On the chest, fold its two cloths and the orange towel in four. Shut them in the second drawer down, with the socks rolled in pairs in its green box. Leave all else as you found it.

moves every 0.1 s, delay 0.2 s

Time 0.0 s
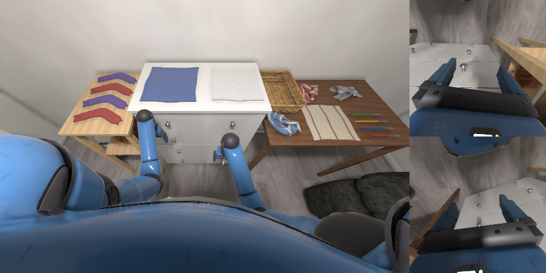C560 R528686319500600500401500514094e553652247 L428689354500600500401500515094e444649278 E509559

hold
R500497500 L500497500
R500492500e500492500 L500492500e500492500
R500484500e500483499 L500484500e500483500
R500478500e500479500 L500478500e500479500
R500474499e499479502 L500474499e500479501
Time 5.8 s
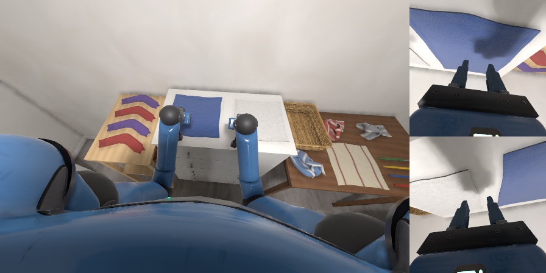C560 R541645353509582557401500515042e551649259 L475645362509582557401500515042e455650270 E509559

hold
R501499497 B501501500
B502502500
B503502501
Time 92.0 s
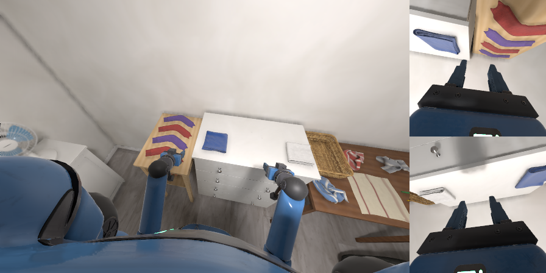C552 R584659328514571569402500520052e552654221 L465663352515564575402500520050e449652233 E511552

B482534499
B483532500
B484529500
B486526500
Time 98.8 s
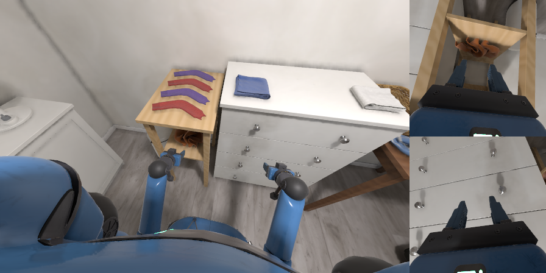C552 R584659328514571569402500520052e552654221 L464663352515564575402500520050e449652233 E511552

hold
R500502500 L500502500
R500506500e500506500 L500506500e500506500
R500512500e500513500 L500512500e500513500
R500519500e500518499 L500519500e500518500
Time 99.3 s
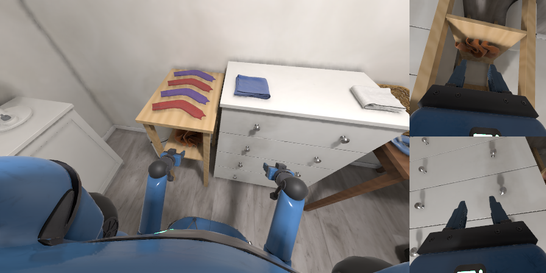C552 R584659328514571569402500520052e552654221 L465664352515564575402500520050e449652233 E511552

R500524500e499519498 L500524500e500519498
R500524500e499520498 L500524500e500520498
R500522499e499520499 L500522500e500520499
R500520499e500520499 L500520500e500520500
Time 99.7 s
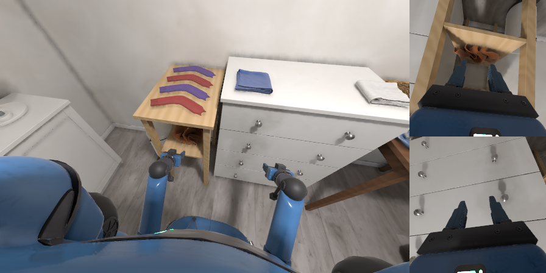C552 R584661328514571569402500520052e552653220 L464665352515564575402500520050e449651233 E511552

R500519500e500520500 L500519500e500520500
R500518500e500520501 L500518500e500520500
R500520500e500520500 L500520500e500520500
R500520500e500520500 L500520500e500520500
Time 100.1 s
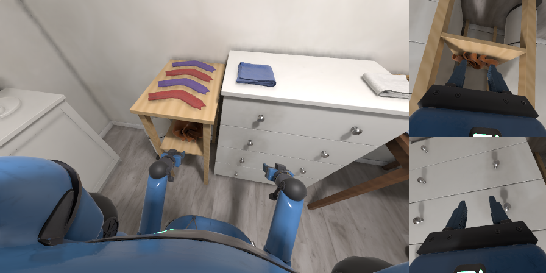C552 R584661328514571569402500520052e552653220 L465665352515564575402500520050e449651233 E511552

R500519500e500520500 L500519500e500520500
R500518500e500520501 L500519500e500520500
R500516500e501521502 L500516500e500520501
R500510500e501516503 L500510500e500516502
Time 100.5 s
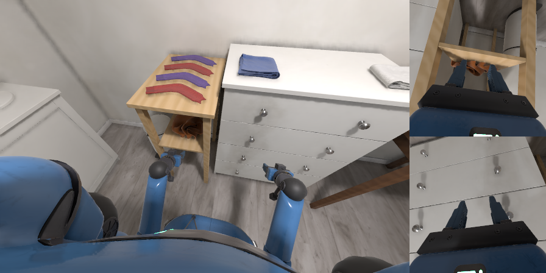C552 R584660328514571569402500520052e552653220 L465665352515564575402500520050e449651233 E511552

L500503500
hold
hold
hold
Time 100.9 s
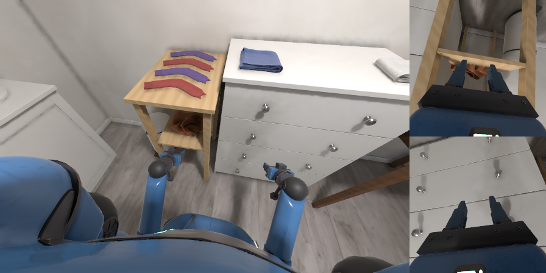C552 R584659328514571569402500520052e552654221 L464663352515564575402500520050e449653233 E511552

hold
L505500503503500499497
L511500508506500499490
L517500513509500498500
L521500518512499498483
